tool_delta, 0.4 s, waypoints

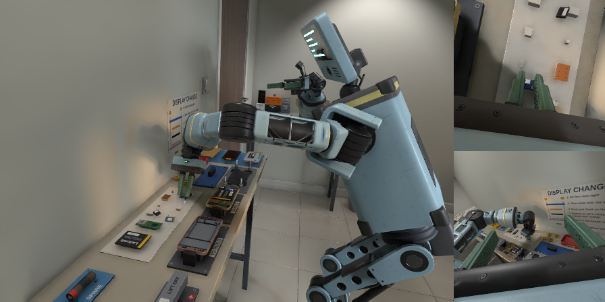R 220 91 1216, -88 7 -46, -45 11 88, 110. L -133 441 892, -12 88 -46, -97 0 26, 16. Base. Camera 459, 1 30 95, 100 -4 0

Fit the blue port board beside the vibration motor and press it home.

R500500500500500500500 L498500504500500499500 B500500500
